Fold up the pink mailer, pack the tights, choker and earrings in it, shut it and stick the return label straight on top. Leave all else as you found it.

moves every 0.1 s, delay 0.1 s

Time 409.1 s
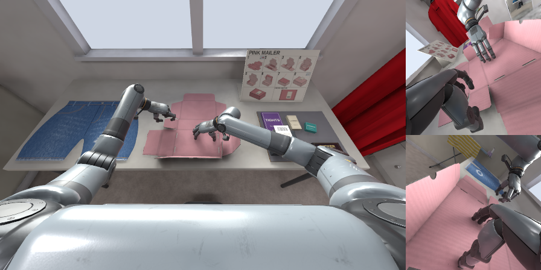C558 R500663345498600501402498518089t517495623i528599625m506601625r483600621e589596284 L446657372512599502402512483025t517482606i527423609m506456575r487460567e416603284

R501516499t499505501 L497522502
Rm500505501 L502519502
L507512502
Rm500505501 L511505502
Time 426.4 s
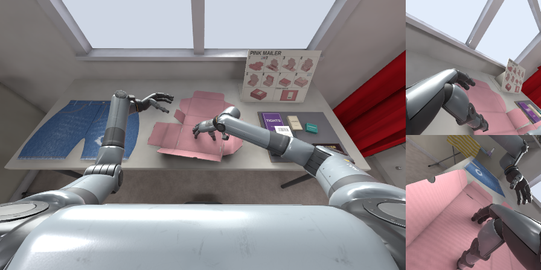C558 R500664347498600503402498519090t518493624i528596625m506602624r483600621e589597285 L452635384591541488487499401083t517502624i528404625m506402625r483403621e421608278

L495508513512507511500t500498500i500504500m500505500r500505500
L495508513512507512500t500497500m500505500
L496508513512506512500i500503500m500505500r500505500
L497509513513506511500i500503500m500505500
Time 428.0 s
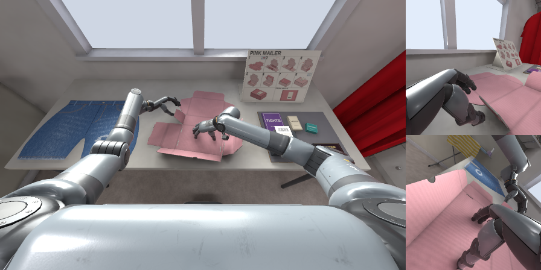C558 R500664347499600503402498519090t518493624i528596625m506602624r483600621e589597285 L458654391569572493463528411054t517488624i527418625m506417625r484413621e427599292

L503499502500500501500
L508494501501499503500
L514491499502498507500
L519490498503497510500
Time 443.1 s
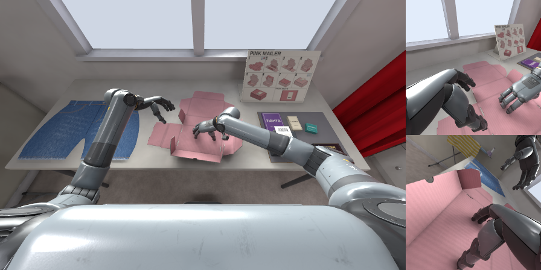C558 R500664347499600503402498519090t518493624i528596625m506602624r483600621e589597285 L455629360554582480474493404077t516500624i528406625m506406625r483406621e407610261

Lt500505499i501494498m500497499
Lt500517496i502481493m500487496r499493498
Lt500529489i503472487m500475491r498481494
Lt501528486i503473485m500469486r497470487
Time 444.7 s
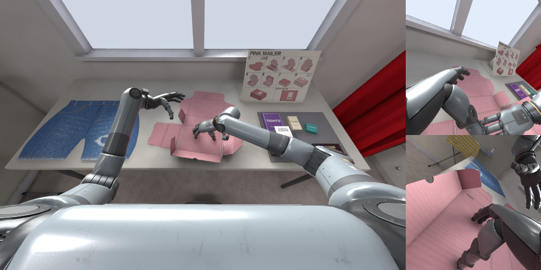C558 R500664347499600503402498519090t517493624i528596625m506602624r483600621e589597285 L471629371584547474479484404096t517537606i532371606m506369607r479369604e418612270

L517527516492495483500
L507533509496497490500
L499534504
L495531502
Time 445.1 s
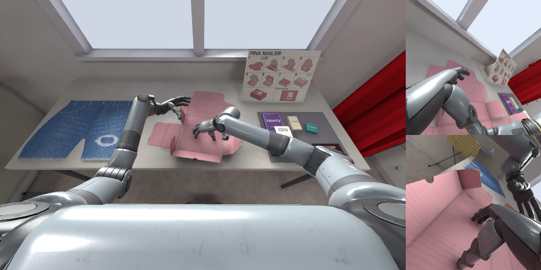C558 R500664347499600503402498519090t518493624i528596625m506602624r483600621e588597284 L477639376593525474479480404096t517537606i532371606m506369607r479369604e427612275

L496524501
L498515501
hold
hold
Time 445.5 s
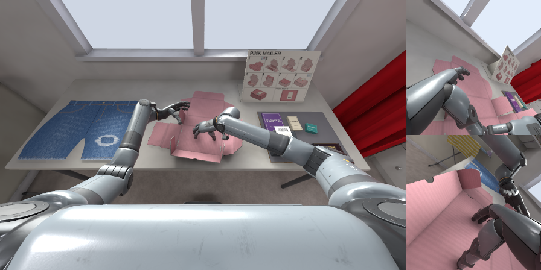C558 R500664347499600503402498519090t517493624i528596625m506602624r483600621e589597285 L476647376593526475480480404096t517537606i532371606m506369607r479369604e428611277

hold
L499499496
L498495490
L497491487
L497488487501500499500
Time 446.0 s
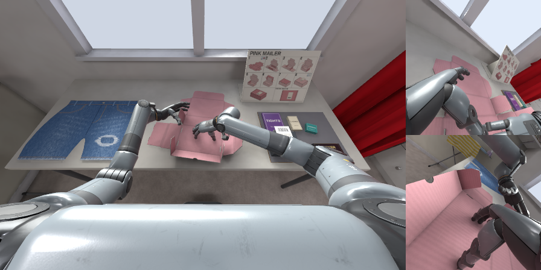C558 R500664347499600503402498519090t518493624i528596625m506602624r483600621e588597284 L475645373593526475480480404096t517537606i532371606m506369607r479369604e427613273

L497487486
L497488484501500498500r500503502
L496491482502500498500
L496493481502499497500r501505504
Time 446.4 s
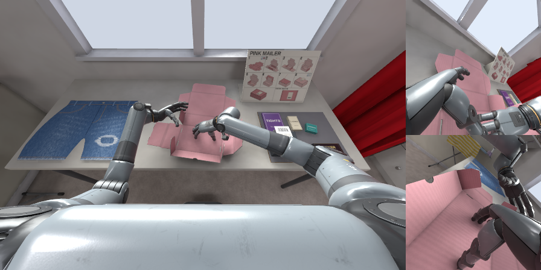C558 R500664347499600503402498519090t518493624i528596625m506602624r483600621e588597284 L474639366594525476480482404096t517537606i532371606m506369607r479366601e425616265

L496495480501499497500r501506504
L496497479501500497500r501506505
L495500479501500497500r501507505e504507476
L495502479501499497500e505506476
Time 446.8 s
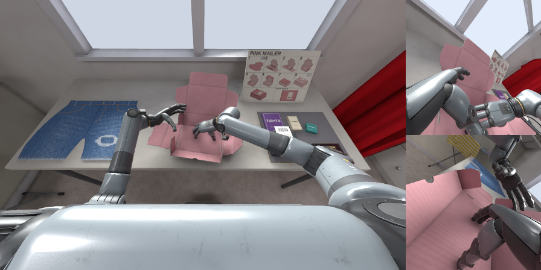C558 R500664347499600503402498519090t517493624i528596625m506602624r483600621e588597284 L473635357595523477479488403096t517537606i532371606m506369607r479367602e425619255

L496505479501499497500r501506504
L496507479501500497500
L496509480502500497500
L496511482503500497500e496500481
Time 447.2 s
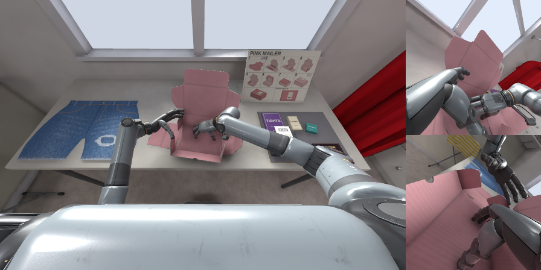C558 R500664347499600503402498519090t517493624i528596625m506602624r483600621e588597285 L471636348596520479480493402096t517537606i532371606m506369607r480370604e426621245

L496513485504500497500e491499483
L496514487505500497500t500499500r500501501e496500487
L497515491509500497500e503501492
L498515496512500497500t500498501i500502502m500503502r500502502e503500498
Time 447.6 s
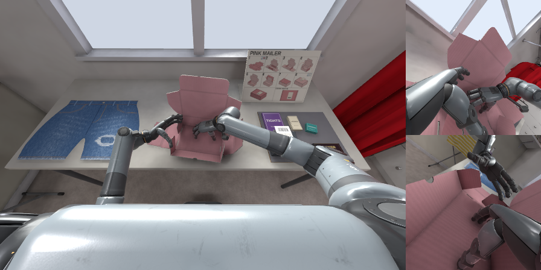C558 R500664347499600503402498519090t517493624i528596625m506602624r483600621e589597285 L469639340596518480479503402096t517537606i532371606m506369607r480371605e425621238

L498512501509500498500t500498502i500502501m500502501r500502502e501500502
L498508504504500499500t499493505i500505503m500503502r501505504e500500504
L498505505501500499500t499485509i500509505m500505502
L498505505t499475513i500514508m500509504r501505504
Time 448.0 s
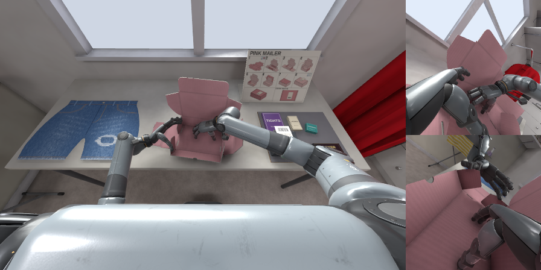C558 R500664347499600503402498519090t517493624i528597625m506602624r483600621e589597285 L469642339597518483479518404096t517533609i531373608m506371609r480372607e426621238

L499505506t498476511i500514507m500509504r500504504
L499504506499500500500t498481508i500510505m500507504r501505504
L499504506t499486504i500507503m500505503r501505504
L499504506t499489503i500505503
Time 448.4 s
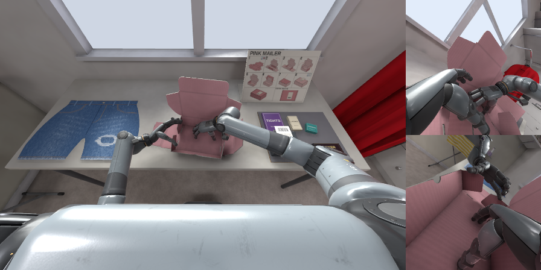C558 R500664347499600503402498519090t517493624i528597625m506602624r483600621e589597285 L468642340597518483479520404096t517507623i530389617m506381614r480377611e425621240

L499504506t499491502i500511506m500510507r501506504
L498504506t499496500i500507505m500508506
L498504506t500523492i501489497m500496501r501505503
L499504506t500521495i500495501m500504505r501508505
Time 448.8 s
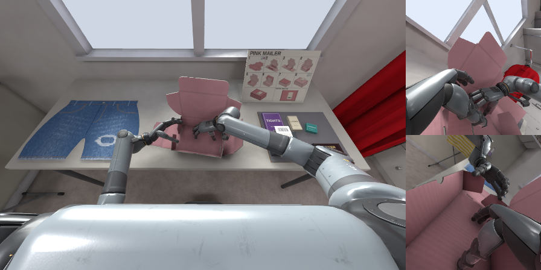C558 R500664347499600503402498519090t517493624i528597625m506602624r483600621e589597285 L468642342597518483479520404085t517495626i529398622m506390620r481382614e425621241

L499504506t500522493i501495499m500500502
L499505506t499498500m500501500
L499505505t499478505i499510502m500504500r501506503
L499505505t500465507i499515504m500508501r501507503
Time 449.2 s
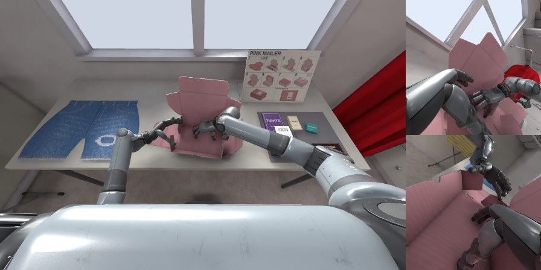C558 R500664347499600503402498519090t517493624i528597625m506602624r483600621e589597285 L467642343597518483479520404096t518517620i529391622m506389622r481388619e425621243

L500505506t500466504i499516504m500509502
L500504506t500474501i499513503m500508502r501505501
L500505505499500500500t500489500i499511503m500511502r500505500
L500505505t500502500i500505502m500507501r500503500
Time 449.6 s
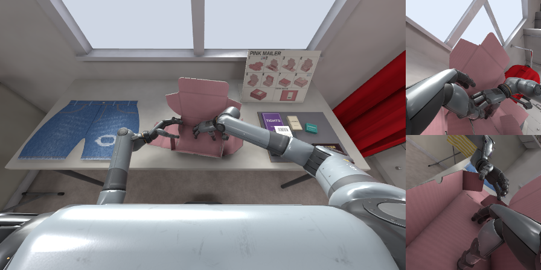C558 R500664347499600503402498519090t517493624i528597625m506602624r483600621e589597285 L467642344597518483479520404059t518479626i528408626m506398624r482394621e425621244

L500505505t499511500i500499500m500503500r500502500
L500505506499500499500t499509498i500504498m500510500r501514501
Lt499520498i501489498m500499500r500505500
Rt500509502i500498501 L501506505499499500500t499506499i501495499m500503500r501506500
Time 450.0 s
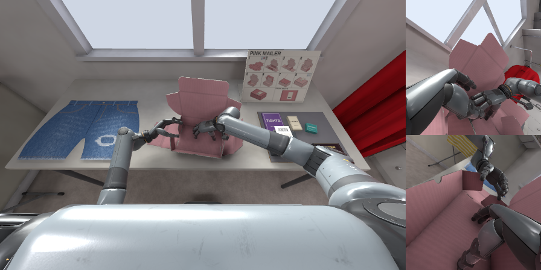C558 R500664347499600503402498519090t517493624i528597625m506602624r483600621e589597285 L467642345597518483479522405056t518483626i527414627m506407625r483400621e425621245

L501506504500499500500t500491498i500504499m500502499
Rt500510502 L501506504t500484498i499511499m500507499r500505500
Rt500513502i500496501m500497501 L501506504500500499500t500479496i499513499m500508499
Rt500518502i500493501m500496501 L501506505t500488498i499510499m500505500
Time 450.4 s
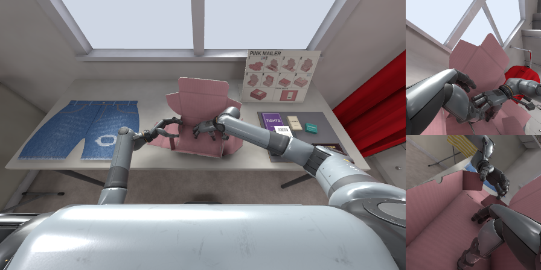C558 R500664347499600503402498519090t517493624i528597626m506602624r483600621e588597285 L467642346597518484480523405051t519481624i527415626m506412624r483405621e426621246

Rt500519502 L501506505500500499500t499499500i500503500m500501501
L501506505t499510501m500502501r501509500
Rt500517502 L501506505500500500500t498521501i501492500m500498500r501506500
L501507504501500500500t498513501i500499500m500505500r501510500
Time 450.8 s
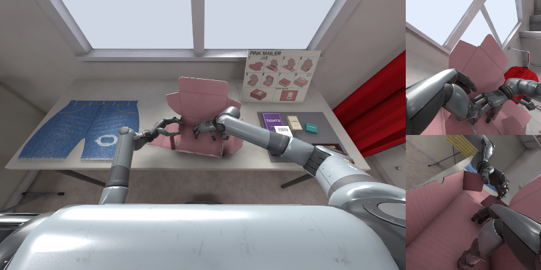C558 R500664347499600503402498519089t517494624i528596626m506603624r483600621e588597285 L468642347597517485480526405037t519473623i526422625m506416625r484410621e426621247

Rt500514502i500495501 L501508503501500499500t497514500i500497499m500499500r501506500
Rt500512502m500497501 L501507503501500499500t497507499i500501499m500503500r501509500e496499503
Rt500511502i500496501 L501507504501500499500m500501500
Ri500497500 L501507504501500499500t498498500i500503500m500503500r500504500
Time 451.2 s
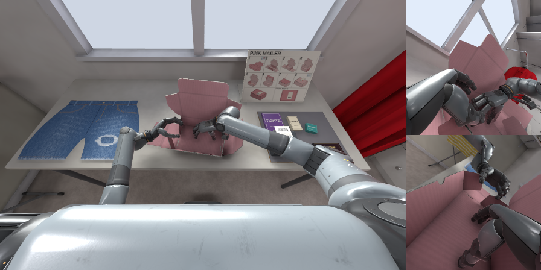C558 R500664347499600503402499519087t517496624i528596626m506602624r483600621e588597285 L468643347597518485480530407055t518490624i527419625m506418625r484418621e426621248

L502508503502500499500t499498500i500501500m500501500r500503500
Rt500512501i500496500 L502508503502500498500t500485499i499507500m500503499r500505500
L502508503502500498500t501473495i499514498m500507498
Rt500511502i500497501 L503509502503499498500t501466491i498520496m500511498r500506500
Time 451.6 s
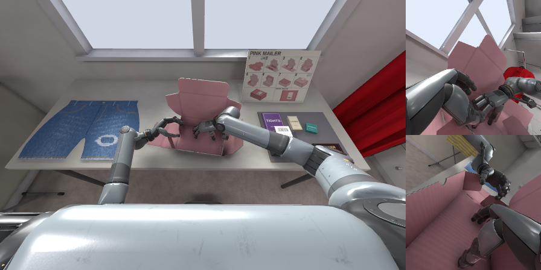C558 R500664347499600503402499519087t517496624i528595625m506602624r483600621e588597285 L468643348597518485480533408047t519485624i526422624m506421624r485422621e426620250

Rt500509501i500498500m500499500 L503509502503499498500t501474491i499517496m500512498
Rt500507501i500499500 L502508503502500498500t500485495i499512497m500511499r500505500e499499504
L501508503502500498500t499499501i500504500e497499504
Rt500506501i500500501 Lt498508504i500499501m500501501e500499503
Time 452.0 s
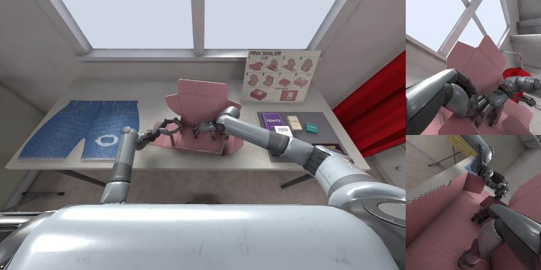C558 R500664347499600503402499519087t517495624i528596625m506602624r483600621e588597285 L469644348598517486480539410000t520452615i525441621m506434622r485426621e426620251

Rt500504501i500501500m500500501 L501507502500499499500t498512505i500496502m500497502
Rt500503501 Lt497514505i501495502m500495502
Lt497513504i501494502
Rt500505501m500499500 Lt497511503i500495501
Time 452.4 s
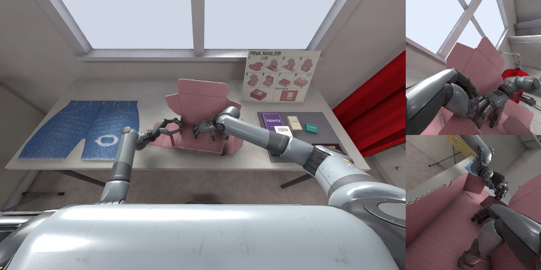C558 R500664347499600502402499519087t517495624i528595626m506602624r483600621e588597285 L469644349598517487481542411008t520460620i525437623m506434624r485428621e426620252

Lt498510501m500498500
Lt498508501i500498500
Rm500500501 L502509501t498508501i500498500
L502510501m500499500
